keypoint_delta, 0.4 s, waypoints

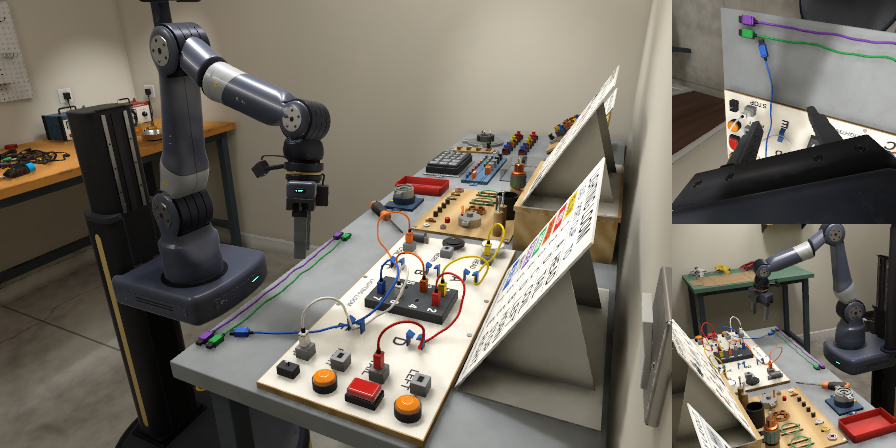R -82 363 805, -9 97 -23, 2 23 97, 66. Base. Camera 511, -2 37 93, 100 6 0

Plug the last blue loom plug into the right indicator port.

R492505492465486491431484488 B500500500
